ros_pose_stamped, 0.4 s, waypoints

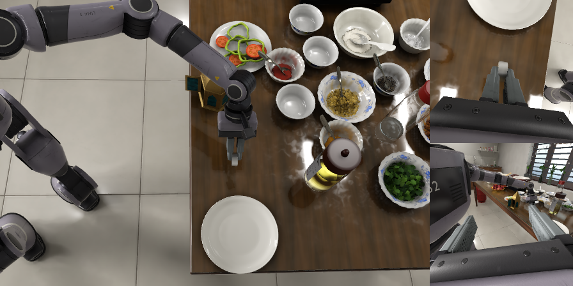R 373 -116 1100, -26 96 -7, 93 27 24, 94. L 515 502 821, 36 -35 -87, -71 -71 0, 14. Camera 689 156 1825, -21 31 -93, 72 69 6
right_pose: {position: {x: 0.3732, y: -0.1157, z: 1.0996}, orientation: {x: -0.372, y: -0.630, z: -0.477, w: 0.488}}
right_gripper: {position: 0.0940}
left_pose: {position: {x: 0.5154, y: 0.5016, z: 0.8212}, orientation: {x: 0.893, y: -0.369, z: 0.240, w: 0.098}}
left_gripper: {position: 0.0137}

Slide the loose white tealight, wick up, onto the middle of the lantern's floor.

right_pose: {position: {x: 0.3733, y: -0.1158, z: 1.1360}, orientation: {x: -0.372, y: -0.630, z: -0.476, w: 0.488}}
left_pose: {position: {x: 0.5156, y: 0.5012, z: 0.8573}, orientation: {x: 0.893, y: -0.370, z: 0.239, w: 0.097}}
left_gripper: {position: 0.0002}
